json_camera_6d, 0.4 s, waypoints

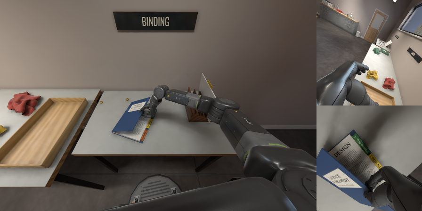R -116 45 709, -91 27 31, 40 74 54, 0, tips 16 39 124, 25 50 125, 7 51 124, -10 40 63, -21 38 54. L -502 -13 107, -42 -26 87, 86 -41 29, 96, tips 15 12 123, 21 -106 124, 4 -106 125, -13 -107 122, -28 -104 102. Base. Head -10 48. Camera 1464, 0 -67 -74
{"right": {"position": [-0.116, 0.045, 0.709], "rotation": [0.083, -0.616, 0.783, 0.400, 0.740, 0.540], "gripper": 0.000, "thumb": [0.016, 0.039, 0.124], "index": [0.025, 0.050, 0.125], "middle": [0.007, 0.051, 0.124], "ring": [-0.010, 0.040, 0.063], "little": [-0.021, 0.038, 0.054]}, "left": {"position": [-0.502, -0.013, 0.107], "rotation": [-0.280, -0.875, -0.395, 0.864, -0.409, 0.293], "gripper": 0.096, "thumb": [0.015, 0.012, 0.123], "index": [0.021, -0.106, 0.124], "middle": [0.004, -0.106, 0.125], "ring": [-0.013, -0.107, 0.122], "little": [-0.028, -0.104, 0.102]}, "base": [0.000, 0.000, 0.000], "head": [-0.175, 0.837]}

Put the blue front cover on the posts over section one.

{"right": {"position": [-0.115, 0.044, 0.713], "rotation": [0.082, -0.617, 0.783, 0.399, 0.740, 0.541], "gripper": 0.000, "thumb": [0.020, 0.072, 0.105], "index": [0.018, 0.033, 0.116], "middle": [0.004, 0.036, 0.115], "ring": [-0.010, 0.040, 0.063], "little": [-0.021, 0.038, 0.054]}, "left": {"position": [-0.502, -0.013, 0.107], "rotation": [-0.279, -0.875, -0.395, 0.865, -0.408, 0.293], "gripper": 0.096, "thumb": [0.015, 0.012, 0.123], "index": [0.021, -0.106, 0.124], "middle": [0.004, -0.106, 0.125], "ring": [-0.013, -0.107, 0.122], "little": [-0.028, -0.104, 0.102]}, "base": [0.000, 0.000, 0.000], "head": [-0.174, 0.837]}
